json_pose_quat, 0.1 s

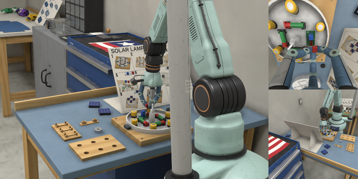R 390 -108 81, 2 1 -100, 82 -57 1, 4, tips 0 -10 144, 13 10 147, -4 1 143. Base. Camera -664 842 655, 73 -60 -34, -62 -78 4
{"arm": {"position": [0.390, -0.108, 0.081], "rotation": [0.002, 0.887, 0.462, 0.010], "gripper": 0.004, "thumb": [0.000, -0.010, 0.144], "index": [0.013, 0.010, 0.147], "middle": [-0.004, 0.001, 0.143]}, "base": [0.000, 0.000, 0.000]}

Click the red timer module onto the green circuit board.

{"arm": {"position": [0.391, -0.108, 0.087], "rotation": [-0.001, 0.887, 0.461, 0.005], "gripper": 0.000, "thumb": [0.000, -0.004, 0.141], "index": [0.004, 0.003, 0.142], "middle": [0.000, -0.001, 0.140]}}
